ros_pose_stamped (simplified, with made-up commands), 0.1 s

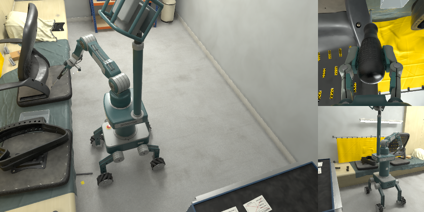R 403 -529 343, 72 10 -69, -6 99 8, 31. Base. Camera 192 1013 1569, -28 -59 -75, -94 33 9
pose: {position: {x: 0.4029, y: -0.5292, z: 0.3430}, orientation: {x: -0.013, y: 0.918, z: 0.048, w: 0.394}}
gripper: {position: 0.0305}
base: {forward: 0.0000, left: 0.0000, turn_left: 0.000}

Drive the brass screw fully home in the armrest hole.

pose: {position: {x: 0.4049, y: -0.5306, z: 0.3431}, orientation: {x: -0.012, y: 0.916, z: 0.046, w: 0.397}}
gripper: {position: 0.0000}
base: {forward: 0.0000, left: -0.0001, turn_left: 0.000}
